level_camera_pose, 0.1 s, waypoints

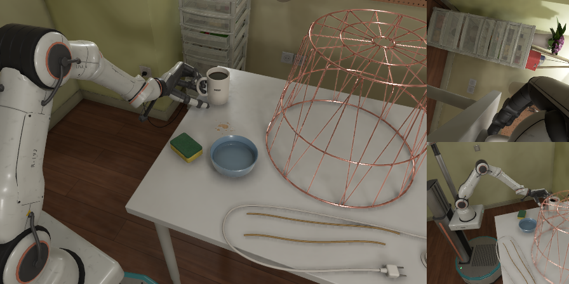R -40 719 912, 88 45 15, -17 0 99, 76, tips 31 5 177, 30 84 178, 6 122 178, -14 55 151, -24 42 104. Camera 756, 0 74 68, 100 0 0
R490680478588545515483500599076t500500500i500500500m500500500r500500500l500500500

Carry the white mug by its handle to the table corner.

R490680478588545514484501599077t500500501r500501500l499501496
